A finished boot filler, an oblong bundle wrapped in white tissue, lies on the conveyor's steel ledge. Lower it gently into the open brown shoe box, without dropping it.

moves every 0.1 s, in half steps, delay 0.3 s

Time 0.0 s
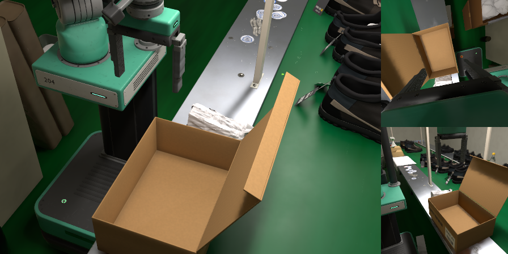C543 R484641431500600500407500537110e443593512

hold
R508508511500490500500
R519518527500474500500
R534532549500462500500
R545542565500458500500
R552550572500458500500
R554552573500458500500
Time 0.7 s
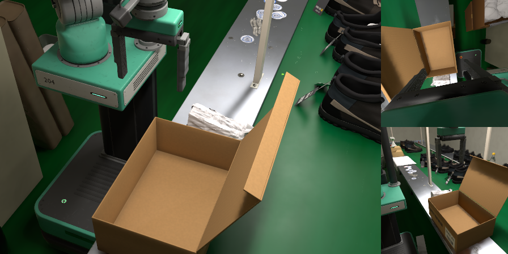C543 R486644434500600500404500527110e443592514

R555552575500458500500
R553552576500458500500
R553550576500458500500
R555552575502458500500
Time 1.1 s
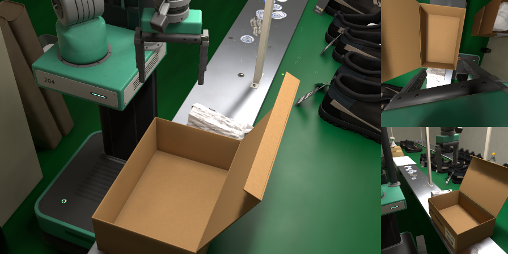C543 R496653447500600500400500499110e442589522

R555552575502458500500
R552554574502458500500
R550558570500458498500
R549564568500458498500
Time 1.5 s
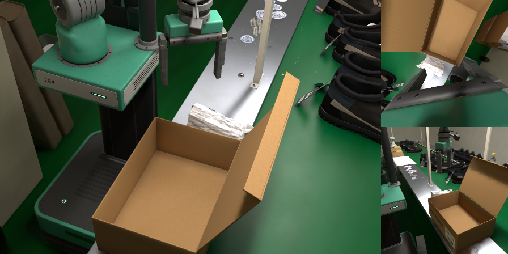C543 R507663462499600500404499471110e443587529

R544572563502458498500
R541578555502458500500
R533588547502458500500
R527594538500458500500
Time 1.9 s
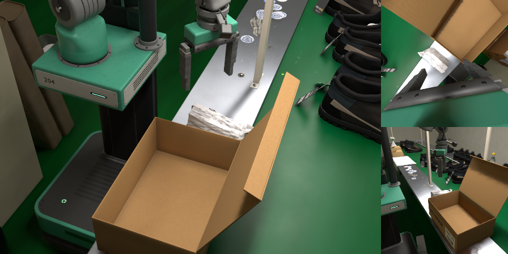C543 R516675476500600499416499445110e444587532

R519594527500458498500
R511586516500458498500
R506570509502456498500
R503552504500458500500
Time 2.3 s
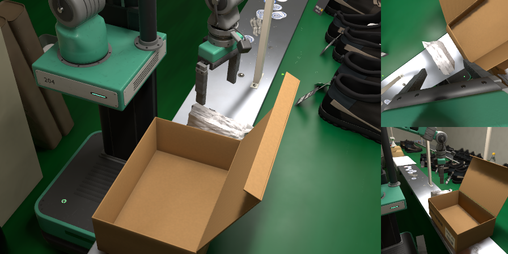C543 R523692484499600500435499424110e449589531

R502530500500468498500
R500514500
hold
R498500500500500500500
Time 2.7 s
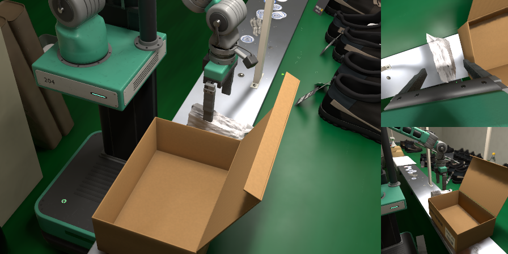C543 R524705486499600500459500409110e454592529

R500500500
R500506500
R502528502
R504556501
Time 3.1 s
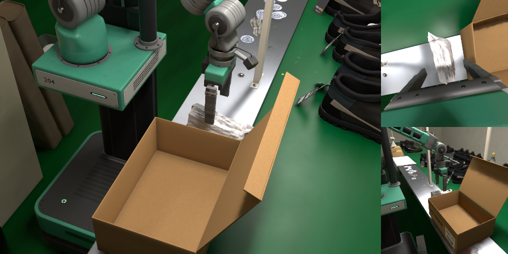C543 R524706486500600500463500407110e455592528

R504586501
R502598500
R500594502
R500574500
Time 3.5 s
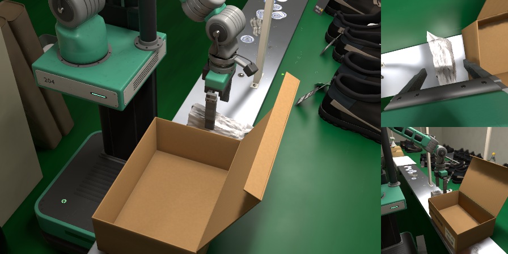C543 R524713486500600500463500407110e457593527

R500552500
R498534500
R498518500
R500506500
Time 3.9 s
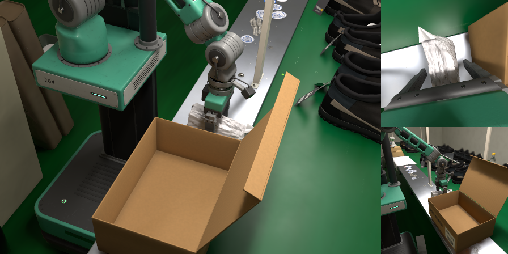C543 R525730486499600500463500407110e465600523

hold
R500500500500500500460
R500500500500500500460
R500500500500500500460
R500500500500500500460
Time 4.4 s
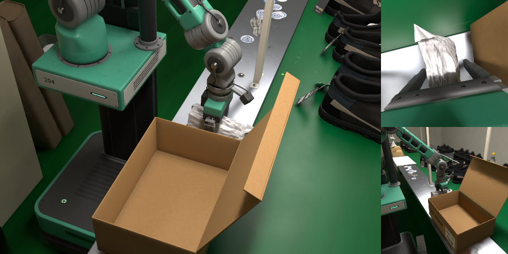C543 R524733486500600500463500407110e466601521

R500498500500500500462
hold
hold
hold
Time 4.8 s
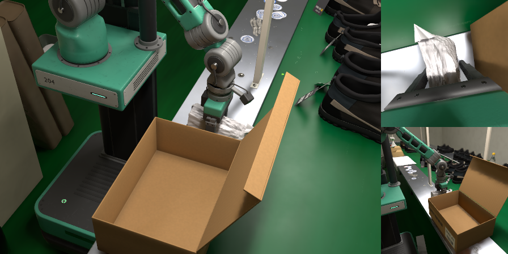C543 R525733486500600500463500407084e466601521

hold
hold
hold
hold
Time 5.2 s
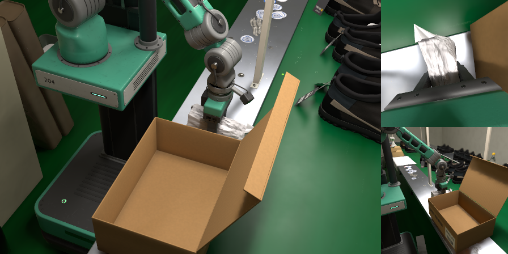C543 R525733486500600500463500407061e466601521

R496478503
R495450505
R491416508
R489396508500502500500
R487390508500512500500
R489396508500522502500
R489408508500532502500
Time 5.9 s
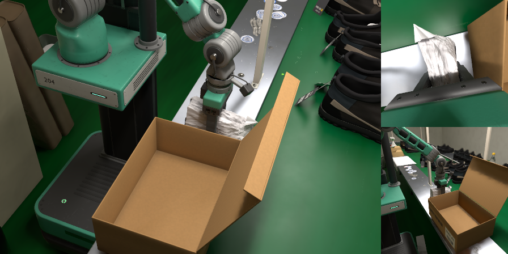C543 R524725487500600500463500407061e462597524

R489416504500538502500
R485422497502542502500
R483424485502542502500
R477436466500542502500
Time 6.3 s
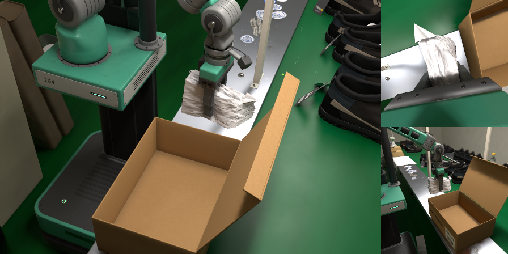C543 R522705488501600499452500412061e452591531

R472452448500542502500
R469472435500544500500
R470488426500542500500
R469500424500542500500
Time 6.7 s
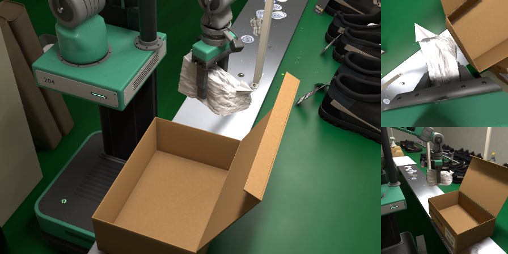C543 R518690486500600500430500429061e446588533

R469506422500542500500
R469508422500542500500
R471510424498542500500
R472508426498542500500
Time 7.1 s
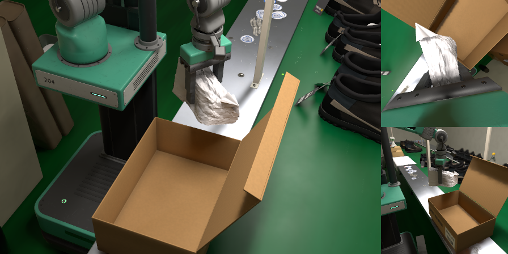C543 R513687472500600500412500452061e446588529

R471508424498542500500
R469508424500542500500
R469510424500542500500
R472514426498542500500
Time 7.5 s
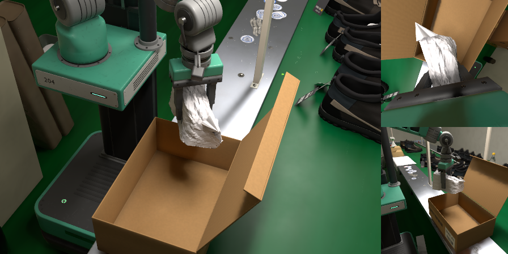C543 R507688458500600500402500479061e447591523

R472518428498540500500
R476524435498538500500
R480528447498534500500
R487530466498526500500
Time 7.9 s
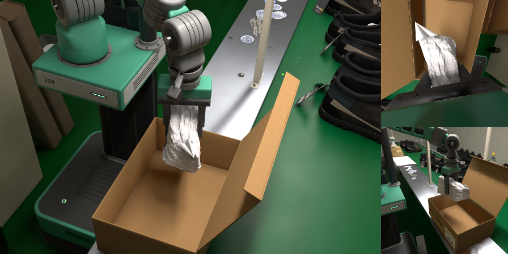C543 R501690443500600501400500507061e449594514

R493528483500520500500
R497520493
hold
R500500500498500500500
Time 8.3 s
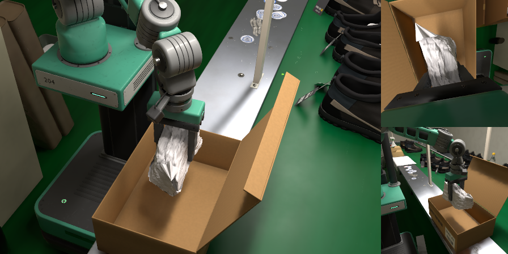C543 R497696432500600500405500530061e450599507

hold
hold
hold
R500522500
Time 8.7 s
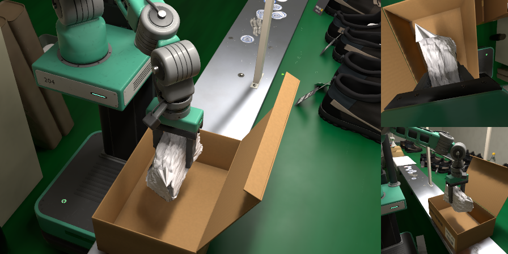C543 R497698431500600500406500534061e451600506

R500544500
R500572500
R500582498
R498592500
